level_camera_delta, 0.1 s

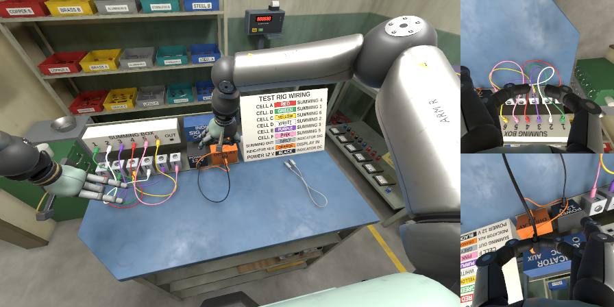R -31 466 495, -9 95 29, -99 -10 3, 7, tips 0 -15 128, 23 77 145, 0 10 131, -23 83 143. L -416 480 284, 0 98 21, -100 1 -1, 21, tips 0 20 129, 23 -103 129, 0 -18 131, -23 -103 129. Base. Camera 1516, 0 72 69, 100 0 0

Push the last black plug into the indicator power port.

R465522520501481502493t500513492i500500500m500481486r500504498 L500500500500500500501t500500500i500500500m500500500r500500500 B500500500
